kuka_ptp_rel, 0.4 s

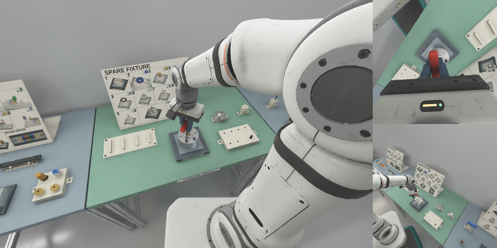R joints -24 0 126 0 55 -130, 384 148 1024, -1 0 -100, 43 90 0, 17. Torso joints 462. Camera 1 150 1489, 65 0 -76, 0 -100 0

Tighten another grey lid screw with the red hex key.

PTP_REL {A1 0.02, A2 0.49, A3 0.43, A4 -0.14, A5 -0.84, A6 -2.67}
GRIP(0.5)
